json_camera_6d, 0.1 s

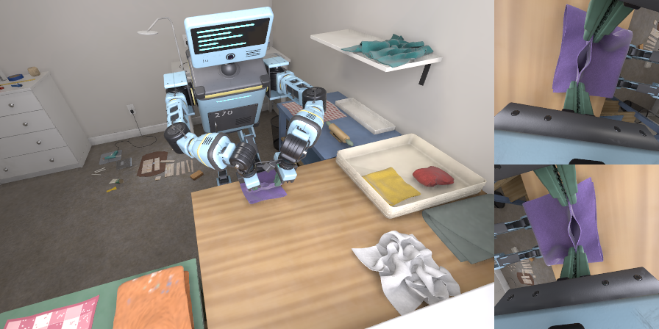R 28 85 966, 21 53 82, 27 78 -57, 3. L 119 70 977, -17 62 77, -25 -78 57, 3. Base. Camera 1488, -8 -77 -63
{"right": {"position": [0.028, 0.085, 0.966], "rotation": [0.941, -0.337, -0.017, 0.267, 0.776, -0.571], "gripper": 0.003}, "left": {"position": [0.119, 0.070, 0.977], "rotation": [-0.955, 0.093, -0.281, -0.246, -0.781, 0.575], "gripper": 0.003}, "base": [0.000, 0.000, 0.000]}

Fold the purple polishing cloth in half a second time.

{"right": {"position": [0.034, 0.112, 0.968], "rotation": [0.946, -0.324, -0.020, 0.267, 0.812, -0.520], "gripper": 0.000}, "left": {"position": [0.124, 0.096, 0.979], "rotation": [-0.952, 0.112, -0.286, -0.253, -0.813, 0.524], "gripper": 0.000}, "base": [0.000, 0.000, 0.000]}
